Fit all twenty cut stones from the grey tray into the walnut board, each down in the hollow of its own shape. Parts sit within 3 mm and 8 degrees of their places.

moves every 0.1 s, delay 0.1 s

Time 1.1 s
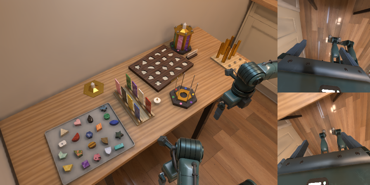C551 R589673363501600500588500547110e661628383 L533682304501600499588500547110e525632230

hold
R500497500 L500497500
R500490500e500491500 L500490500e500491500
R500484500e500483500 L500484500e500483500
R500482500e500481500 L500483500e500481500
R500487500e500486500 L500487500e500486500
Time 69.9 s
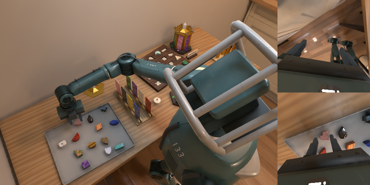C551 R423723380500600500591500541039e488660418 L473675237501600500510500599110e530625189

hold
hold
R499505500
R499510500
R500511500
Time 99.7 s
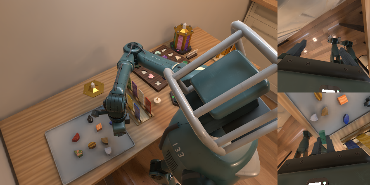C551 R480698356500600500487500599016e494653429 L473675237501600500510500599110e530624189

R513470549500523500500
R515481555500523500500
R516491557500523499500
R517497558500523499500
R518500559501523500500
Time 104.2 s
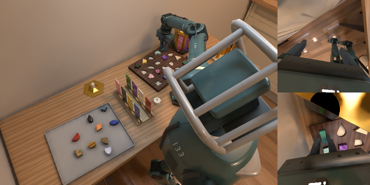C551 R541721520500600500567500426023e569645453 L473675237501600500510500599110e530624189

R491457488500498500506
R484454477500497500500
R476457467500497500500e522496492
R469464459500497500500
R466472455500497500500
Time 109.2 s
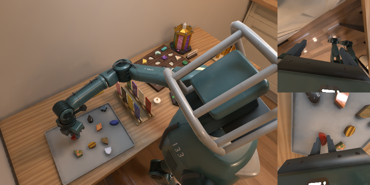C551 R427721361500600500590500457021e484661410 L473675237501600500510500599110e530624189

R516452518500485500500
R523453528500482499500
R529461535500481499500
R534468541501480499500e530484539
R537476545501480499500e538486541
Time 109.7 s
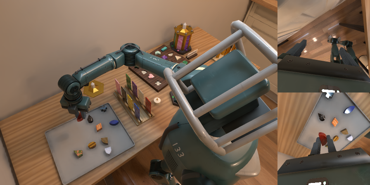C551 R437697375499600500599501487021e491651425 L473675237501600500510500599110e530624189

R538481547500480499500
R539485547500480499500
R539489547500480499500
R540492549500480500500
R540495549501480500500
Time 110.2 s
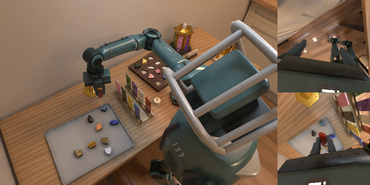C551 R458688401500600499597501525021e514646445 L473675237501600500510500599110e530624189

R540497549501480499500
R540498548500480499500
R540499548500480499500
R539500549501480499500
R540503549501480500500
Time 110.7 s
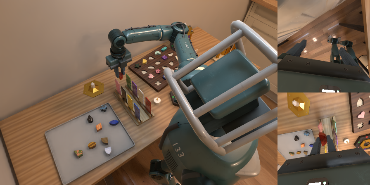C551 R479686428500600500581500559021e546644455 L473675237501600500510500599110e530624189

R540504549500480500500
R540506549500480499500e547498493
R538509547501480499500
R538514547501479500500
R538518546501479500500
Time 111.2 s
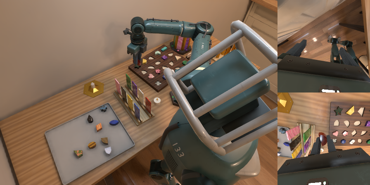C551 R500690455500600500554500584021e573642452 L473675237501600500510500599110e530624189

R535525544501480500500
R531532540500480500500
R526541533500480500500e511502495
R520546525501481500500
R511541514501484500500
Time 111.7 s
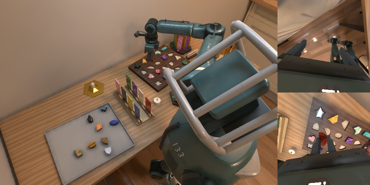C551 R517708477500600499519501598021e585641448 L473675237501600500510500599110e530624189

R504531505501489500500
R500517501501494500500
hold
hold
hold
hold
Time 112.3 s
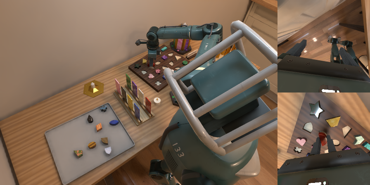C551 R519719480500600500505500600021e584641448 L473675237501600500510500599110e530624189

R500504499
R501508499
R501510500
R500509500
R499507500
R500505500500500500510
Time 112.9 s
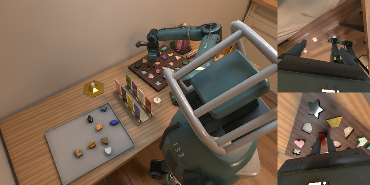C551 R519723480500600500505500600021e583641449 L473675237501600500510500599110e530624189

R500503500500500500507
hold
hold
R500499500
R500491500
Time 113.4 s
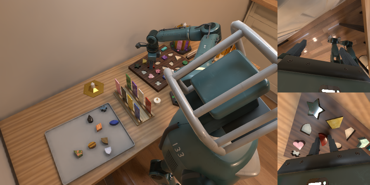C551 R519724480500600500505500600028e583641449 L473675237501600500510500599110e530624189

R500481499
R498467495500499500500
R494457489500497500506e508500496
R488454479499496500500e504503498
R482455469499495500500
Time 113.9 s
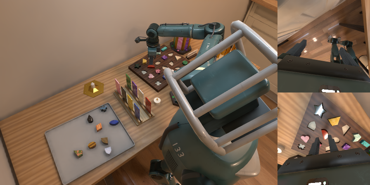C551 R518710477500600500503500600033e586640447 L473675237501600500510500599110e530624189

R476461460500495500500
R472469454500495500500
R470477451500494500500
R470483449500494499500
R469488448499495499500
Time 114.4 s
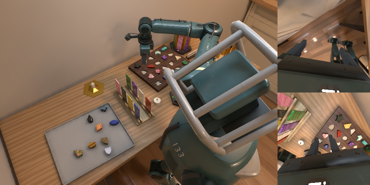C551 R505691455500600500493499600034e581641450 L473675237501600500510500599110e530624189

R468491448499495500500
R468494446499495501500
R468496447500495500500
R468498447500494500500
R468499447499494500500e440504499 Le500500500
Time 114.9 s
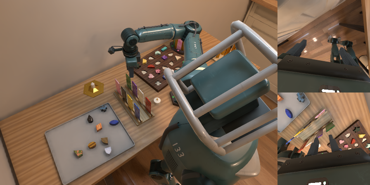C551 R489686426500600501483500599034e557643455 L473675237501600500510500599110e530624189

R468500447499495500500
R467501447500495501500
R468504447500495500500
R468506446499495500500
R468509447499494501500e446503473
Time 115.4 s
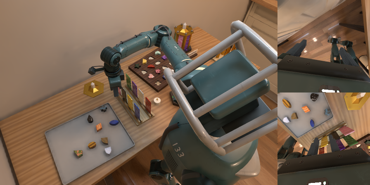C551 R471687396501600501473499596034e522646449 L473675237501600500510500599110e530624189

R469512449499494501500
R469516450500495500500
R470522450500495500500
R472530454500494501500
R475538460499494501500
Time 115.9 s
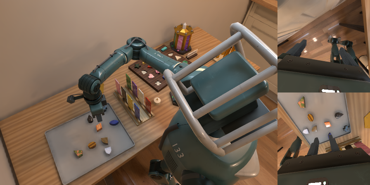C551 R455695367501600501464500593034e495649430 L473675237501600500510500599110e530625190

R481546469499495501500
R486550478500495501500e490520479
R492544488500496500500
R496532496499497500500
R499518500
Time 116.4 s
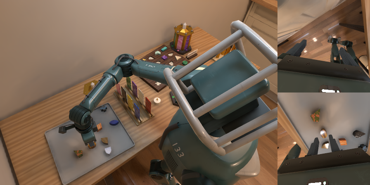C551 R446718351501600501455500589034e486659415 L473675237501600500510500599110e530624189

R500506501500499501500
hold
hold
R500505501
R500509501
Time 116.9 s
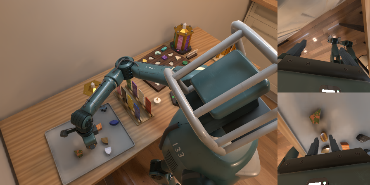C551 R446722351500600500454500589034e486662415 L473675237501600500510500599110e530624189

R500510501
R500508500500500500466
R500505500
hold
hold
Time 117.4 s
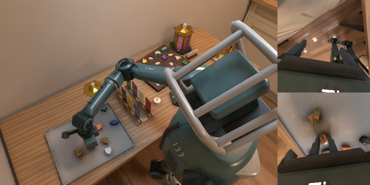C551 R446727351500600500454500589025e487664415 L473675237501600500510500599110e530624189

R500499500
R500491500
R500480501
R503467504
R506457509500499500500
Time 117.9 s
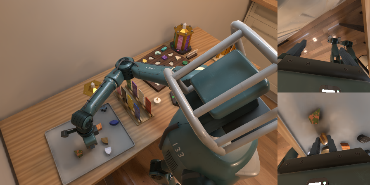C551 R446723352500600500454500589024e486662415 L473675237501600500510500599110e530624189

R512453519500498500500e509475521
R519454528500497500500
R524460537
R528468544500498499500
R531475548500497499500
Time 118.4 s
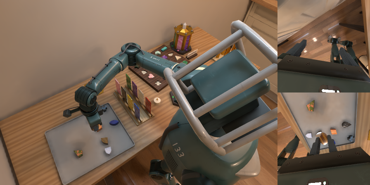C551 R454699364499600500451500587024e493651428 L473675237501600500510500599110e530624189

R532480549
R533485551501498499500
R533489552501497499500
R533492552500497499500
R534494552500498499500
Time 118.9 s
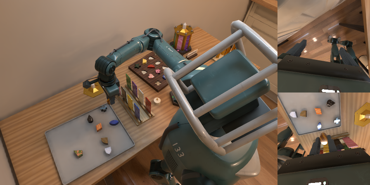C551 R470688391500600500447500585024e519646448 L473675237501600500510500599110e530624189

R534496552501498500500
R533498552501497500500
R533499551
R533500551500498499500
R533501552500497500500e555496493
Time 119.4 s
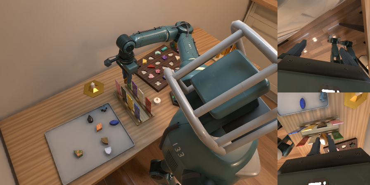C551 R488686420500600500443500582024e554643455 L473675237501600500510500599110e530624189

R533502552e550499489
R532503551501498500500
R532505551501497499500
R533508552501497499500
R533511551500498500500e528498487
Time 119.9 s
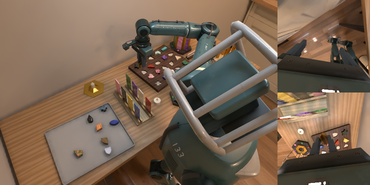C551 R506688449500600500439500580024e581641450 L473675237501600500510500599110e530625189

R532514550500498500500e522501489
R531518549501497500500e515502492
R529524547501497500500
R527531544501497500500
R522539536
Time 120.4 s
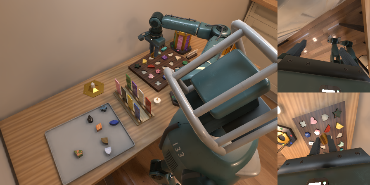C551 R523697477500600499436500577024e591641445 L473675237501600500510500599110e530624189

R516544527501498500500
R508540515
R503531506500498500500
R500516501
hold
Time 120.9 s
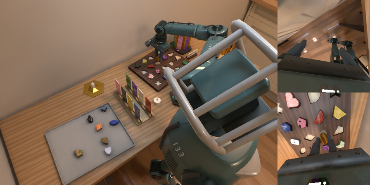C551 R530717489500600500433500574024e589642446 L473675237501600500510500599110e530624189

R499500499
hold
hold
hold
R500504500500501500500
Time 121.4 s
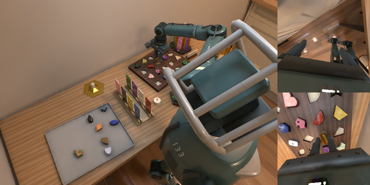C551 R530719489500600500433500574024e588642446 L473675237501600500510500599110e530624189

R500509500
R500510500
R500508500e499505501
R499507500
R499506500500501500510
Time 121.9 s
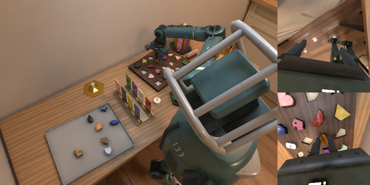C551 R530723489500600500434500575024e588643447 L473675237501600500510500599110e530624189

hold
R500501500
hold
R501499500
R500490500
R499479499
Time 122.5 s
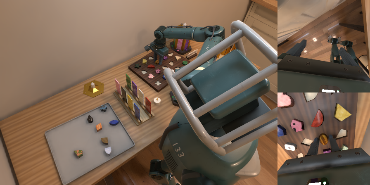C551 R530724489500600500434500575034e587643447 L473675237501600500510500599110e530624189

R497466495
R494455490
R486450480
R478452470500501500500e502500499
R472461461
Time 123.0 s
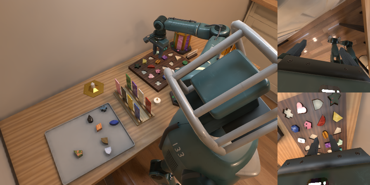C551 R527704484500600500434500575034e591641445 L473675237501600500510500599110e530624189

R468469455500501500500
R465478451
R463484449499501500500
R463489449499501500500e472504513
R463493449
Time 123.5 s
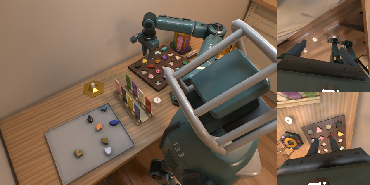C551 R510688460500600501436499577034e584641448 L473675237501600500510500599110e530624189

R462496448499501500500
R461498447
R462500448500501500500
R463501449500501500500
R462502448e440505503
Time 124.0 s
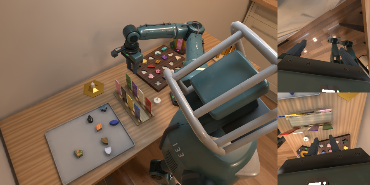C551 R490686431500600501437500578034e560643455 L473675237501600500510500599110e530624189

R462505448499501500500e438504497
R462508448499502500500e438505491
R463511449e439505485
R464516450500501501500
R465521452
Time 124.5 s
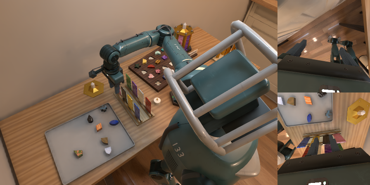C551 R470690402501600500439500579034e526646451 L473675237501600500510500599110e530624189

R468529455
R470538459499501500500
R476547468
R483552477499501501500
R490546488500501501500
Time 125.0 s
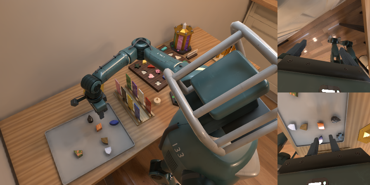C551 R454707378501600500440500580034e502654436 L473675237501600500510500599110e530624189

R496534496
R499518500
hold
R500501501
hold
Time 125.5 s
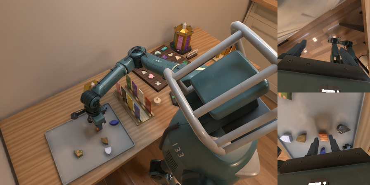C551 R451722375500600500441500581034e499661432 L473675237501600500510500599110e530625189

R500500500
hold
R500502500
R500507500
R501510500e500499500
R501509500
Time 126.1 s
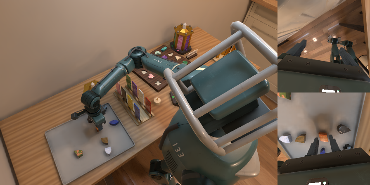C551 R451724375500600500441500581034e500662432 L473675237501600500510500599110e530625189

R500506501500500500465
hold
hold
R500500500
hold
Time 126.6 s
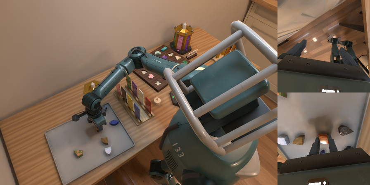C551 R451727375500600500441500580026e500662432 L473675237501600500510500599110e530624189

hold
R500495500
R500485500
R501472501500498500500
R504459504500496500500
R510452511500493500500
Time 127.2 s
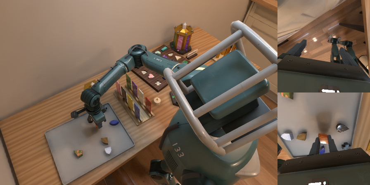C551 R452718375500600500439500579025e500659433 L473675237501600500510500599110e530624189

R518449519500490500500
R526453528500489500500
R532461536500489499500
R537470541500488499500
R540478544500488499500
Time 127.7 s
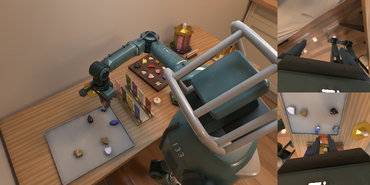C551 R464693390500600500425500566025e512649444 L473675237501600500510500599110e530624189

R541484545501489499500
R542489547501489499500
R542494546500489500500
R543496547500488500500
R543498547500488499500
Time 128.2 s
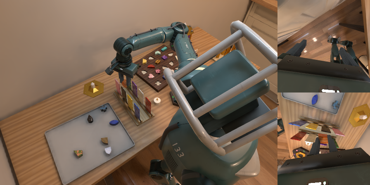C551 R486686415499600500413500549025e546644455 L473675237501600500510500599110e530624189

R542500548501489499500e566494491
R541502547501489500500e560498486
R542503547501488500500
R542505546500488500500
R542508547500489499500
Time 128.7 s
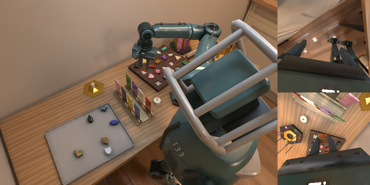C551 R509687442499600500404500528025e581642450 L473675237501600500510500599110e530624189

R541511546501489499500
R540515546501488500500e530501480
R539521544501488500500e523503483
R537527541501488500500e516502487
R532536535500488500500e510504492
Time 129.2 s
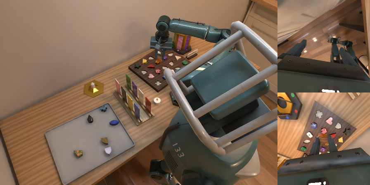C551 R531696467500600500400500507025e600641439 L473675237501600500510500599110e530625189

R524545528501488500500e504506497
R515545519501490500500e498505502
R507537509501492499500e497506504
R501524502501495500500
R499510500
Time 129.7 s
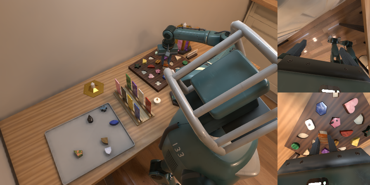C551 R541717479500600500401500489025e602644437 L473675237501600500510500599110e530624189

hold
hold
hold
R500504499
R500509499
R500510500
